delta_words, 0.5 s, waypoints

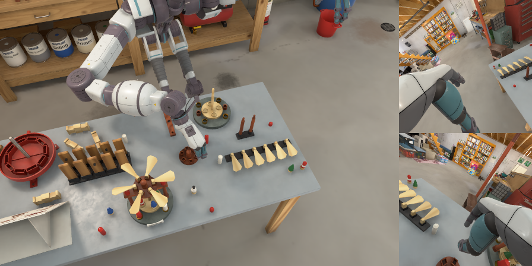R 0 1149 671, 13 99 0, 46 -6 -89, 23, tips 21 28 153, 23 89 155, 8 54 93. L 554 805 1168, 0 100 0, -42 0 91, 119, tips 21 14 152, 30 -130 154, 6 -130 154. Base. Camera 1299, 0 83 55, 100 0 0

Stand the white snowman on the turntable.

R left 23 down 56 near 109 cw 16 tipright 2 open 1t500500500i500500500m500500499 L right 0 B500500500
